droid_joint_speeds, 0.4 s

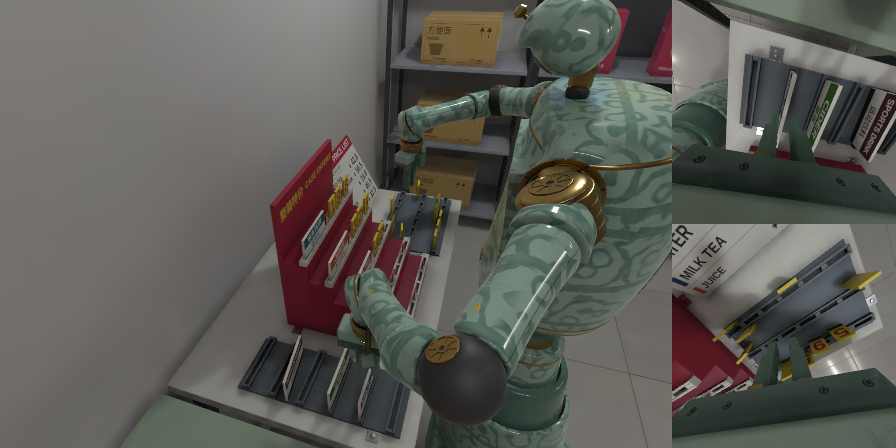R joints 60 62 -67 111 106 -106 -84, 416 -313 151, 0 1 -100, -28 -96 0, 16. L joints 68 78 -96 126 87 -81 -8, 311 344 97, 0 0 -100, 100 8 0, 16. Torso joints 377. Base. Camera 138 834 824, 35 -74 -58, -91 -40 -3

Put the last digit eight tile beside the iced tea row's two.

[-0.24, 0.33, 0.07, -0.46, -0.12, 0.52, 0.64, 0.85, 0.00, 0.00, 0.00, 0.00, 0.00, 0.00, 0.00, 0.85, 0.000, 0.000, 0.000, 0.000]
